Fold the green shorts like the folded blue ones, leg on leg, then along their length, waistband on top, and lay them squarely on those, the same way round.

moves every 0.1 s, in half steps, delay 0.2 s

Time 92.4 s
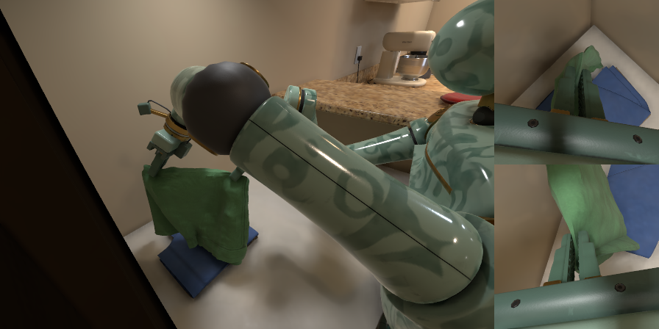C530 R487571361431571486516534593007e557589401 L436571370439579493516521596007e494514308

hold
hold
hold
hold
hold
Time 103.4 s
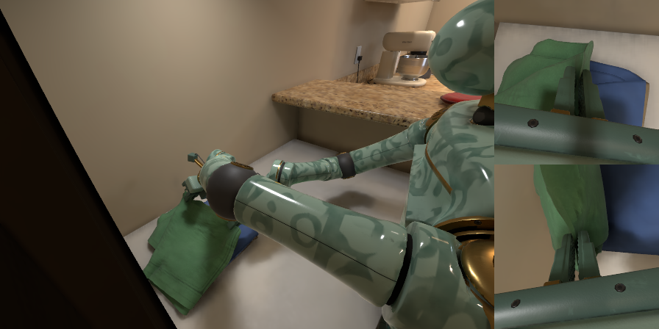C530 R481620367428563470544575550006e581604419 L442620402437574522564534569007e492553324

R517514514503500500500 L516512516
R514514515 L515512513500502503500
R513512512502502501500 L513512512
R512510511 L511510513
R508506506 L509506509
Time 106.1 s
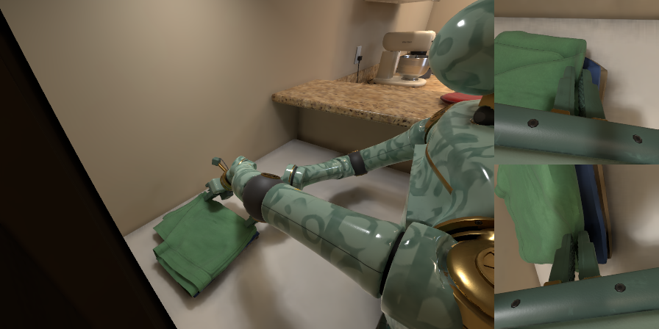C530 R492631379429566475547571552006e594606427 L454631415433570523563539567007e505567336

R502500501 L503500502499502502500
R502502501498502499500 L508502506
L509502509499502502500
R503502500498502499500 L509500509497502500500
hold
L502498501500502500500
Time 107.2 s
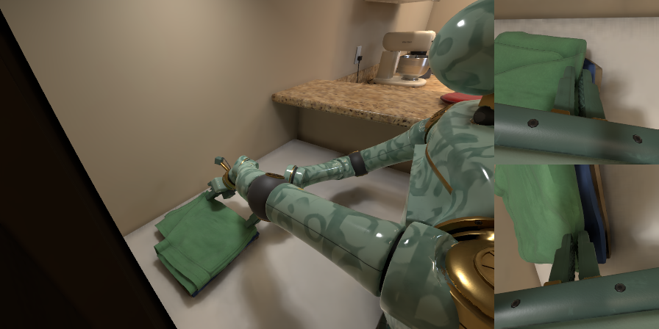C530 R492632379429566475548572550006e595607427 L456631417432570523564541565007e508568338

R502496501 L500496500
L501494498
R501494498 L501494498
R504490501 L504490501
R508488503501500498500 L509486501501500498500
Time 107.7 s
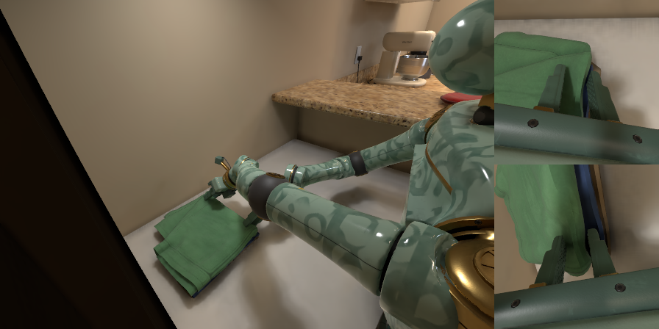C530 R492631379429566475548572550027e595607427 L456631417432570523564541565028e508567338

R513486507502500497503 L514482500
R516484509 L517480500501500498503
R519482511501500498500 L517474500
R524480515504500498504 L518470496503500500504
R527478517506500495500 L519468491505500496500
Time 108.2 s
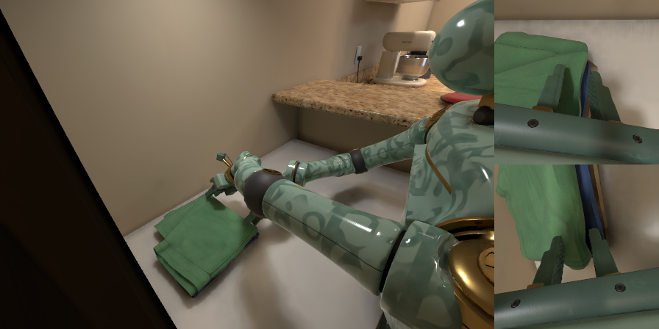C530 R495628381430567475550570551030e597604430 L459627417433570523564539566031e505563337

R529480518507500493503 L519464491507500493503
R532480520506500492500 L520460490509500491500e473458479
R534482522505500493500 L521462488507500490500
R532484518506500495500 L518464488506500492500
R527488514506500495500 L513470489505500493500
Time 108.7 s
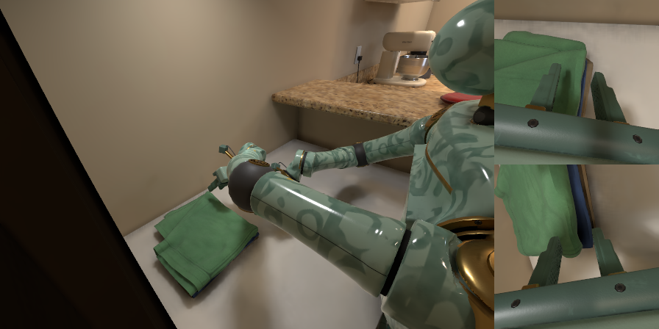C530 R503623386434572479553565554037e600600436 L464617415437572528566532568038e497553331

R516492509 L507482493502500497500
R505496503500500500503 L502492497500500500503
hold
hold
hold
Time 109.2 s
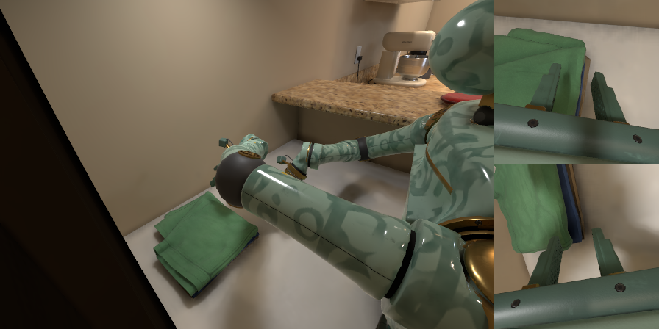C530 R508621389436574481555562556040e602598438 L467612413439574530567528568041e495549328

hold
B499500500
B493502500
B481505500
B468508500
B457510500
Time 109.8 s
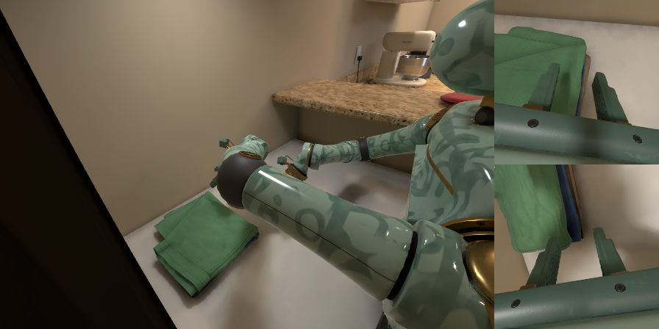C530 R510621387436574481555562556040e605598435 L469613411439574529567528568041e498549325

L504496498 B449512500
B444514500
B440515500
B439515500
B443514500
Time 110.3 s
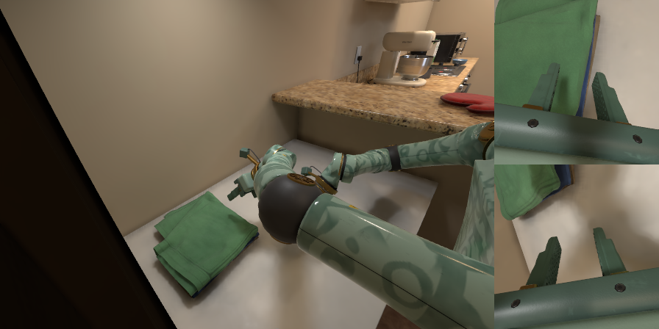C530 R527621367436574481555562556040e619598419 L486612392439574530567528568041e512549309

B448513500
B455511500
B465508501
B477506501
B489503500
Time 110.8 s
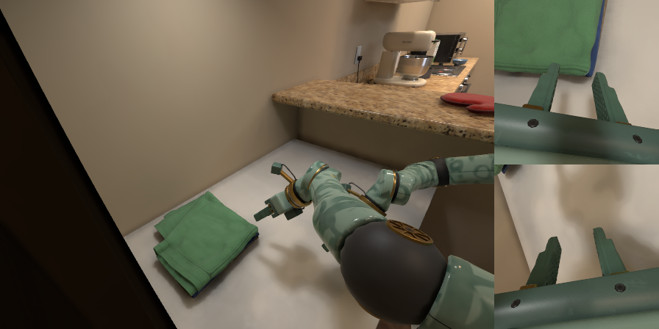C530 R548620344435574481555562556040e642598393 L507611368439573530567528568041e535549283

hold
hold
hold
hold
hold
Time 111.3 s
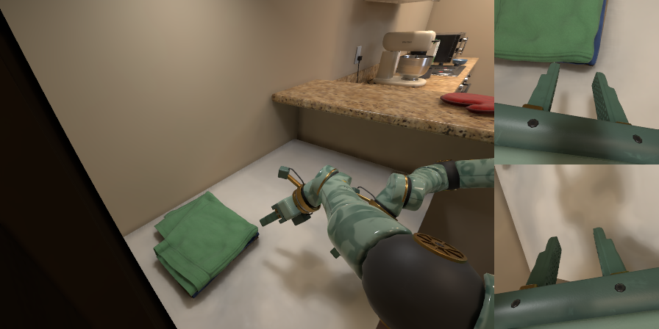C530 R550621342436574481555562556040e644598391 L508612366439574530567528568041e537549281

hold
hold
hold
hold
hold
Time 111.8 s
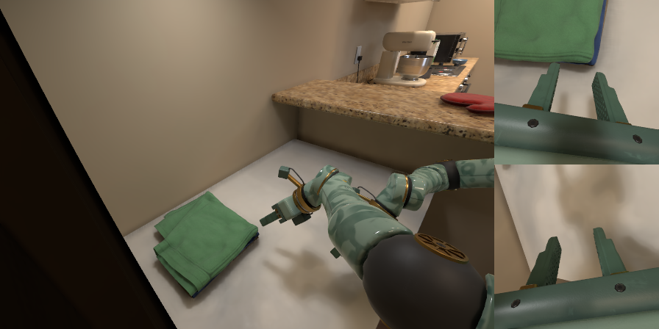C530 R550621342436574481555562556040e644598391 L508612366439574530567528568041e537549281

hold
hold
hold
hold
hold
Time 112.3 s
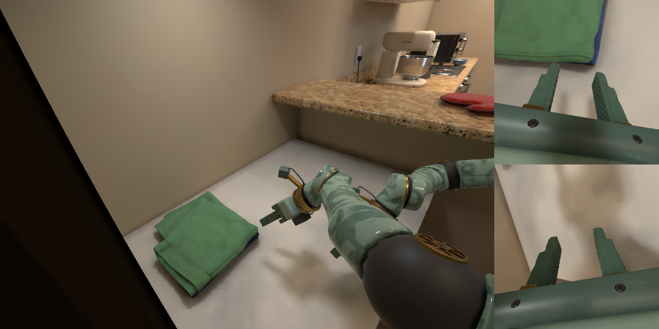C530 R550621342436574481555562556040e644598391 L508612366439574530567528568041e537549281

done
